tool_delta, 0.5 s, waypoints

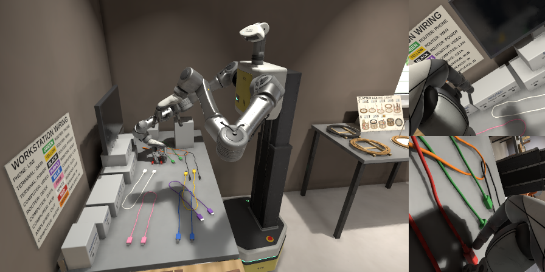R -261 761 1258, 18 84 -52, 95 0 32, 12, tips 15 30 134, 16 71 135, 7 47 80, -11 43 71. L -164 397 975, 0 100 0, 98 0 22, 73, tips 9 10 133, 16 -112 134, 7 -47 80, -11 -44 71. Base. Camera 776, 1 42 91, 100 -1 0

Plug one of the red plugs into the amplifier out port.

R502500499500501500490t501508500i501494500m500500500r500500500 L500498501500500500501t500500500i500500501m500500500r500500500 B500500500
